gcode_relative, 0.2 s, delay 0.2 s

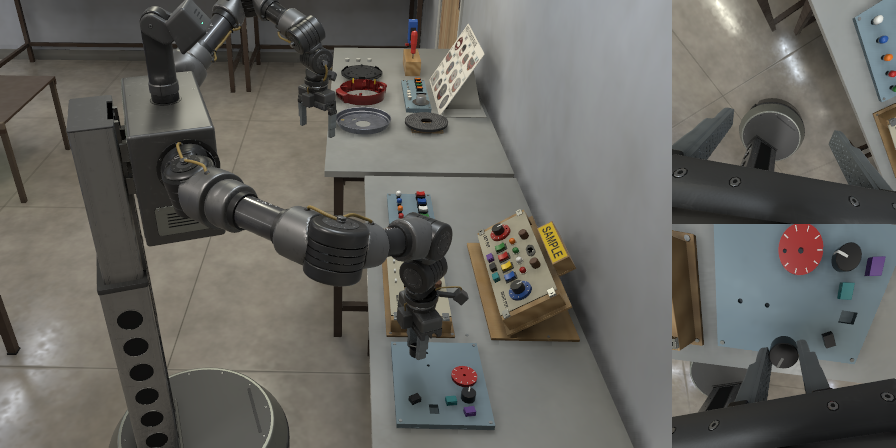R 474 -500 97, 1 0 -100, 5 -100 0, 30. L 481 283 269, 0 0 -100, 47 -88 0, 110. Camera 1 -1415 1069, 25 80 -54, 95 -30 0

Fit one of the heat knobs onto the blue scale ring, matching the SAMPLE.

T1 G91 G1 X12.2 Y27.1 Z0.8 A-0.1 B0.0 C-23.1 S1.3
